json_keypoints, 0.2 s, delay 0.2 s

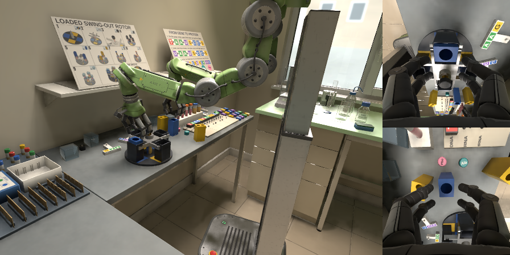R 498 -72 128, 0 0 -100, -97 25 0, 48, tips 19 -32 147, 18 32 147, -18 32 147, -18 -32 147. L 507 273 135, -5 -23 -97, 97 -25 1, 61, tips 18 37 146, 18 -40 146, -18 -36 146, -18 35 146. Base. Camera -13 1083 527, 31 -88 -35, -93 -35 7
{"right": {"points": [498.5, -71.4, 248.5, 531.0, -80.1, 128.4, 465.6, -62.9, 128.5], "thumb": [18.5, -32.0, 146.7], "index": [18.4, 31.6, 146.7], "middle": [-18.4, 31.8, 147.0], "ring": [-18.4, -32.3, 146.7]}, "left": {"points": [513.1, 301.0, 251.6, 546.6, 262.9, 135.6, 468.2, 282.8, 134.6], "thumb": [18.4, 37.1, 146.1], "index": [18.4, -39.8, 146.2], "middle": [-18.4, -35.6, 146.3], "ring": [-18.4, 35.5, 146.1]}, "base": [0.0, 0.0, 0.000]}

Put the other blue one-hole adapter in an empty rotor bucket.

{"right": {"points": [497.3, -72.0, 248.8, 530.5, -80.6, 128.9, 464.6, -63.2, 128.8], "thumb": [18.5, -32.4, 146.2], "index": [18.4, 31.9, 146.8], "middle": [-18.4, 31.4, 146.4], "ring": [-18.4, -32.2, 146.2]}, "left": {"points": [513.5, 301.1, 266.0, 544.9, 263.3, 149.9, 469.8, 282.5, 149.2], "thumb": [18.4, 36.9, 146.1], "index": [18.4, -37.3, 147.1], "middle": [-18.4, -36.9, 146.4], "ring": [-18.4, 36.8, 146.4]}, "base": [-0.1, 0.0, 0.000]}
